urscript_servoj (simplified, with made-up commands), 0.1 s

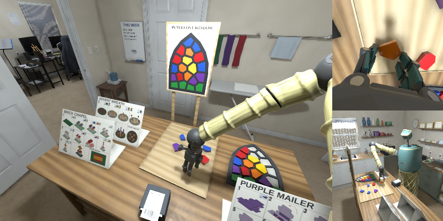R joints 121 30 34 123 -84 -44 33, 593 -138 946, 0 0 -100, 69 -72 0, 57. Torso joints 758. Base. Head 0 33. Camera 139 1 1626, 83 0 -55, 0 -100 0
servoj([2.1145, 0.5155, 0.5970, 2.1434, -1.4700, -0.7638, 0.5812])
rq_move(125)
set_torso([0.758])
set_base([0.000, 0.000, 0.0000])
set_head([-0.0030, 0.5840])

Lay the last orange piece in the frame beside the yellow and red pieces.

servoj([2.1476, 0.6135, 0.5650, 2.1263, -1.4409, -0.7990, 0.3548])
rq_move(151)
set_base([0.000, 0.000, 0.0005])
set_head([-0.0007, 0.5845])
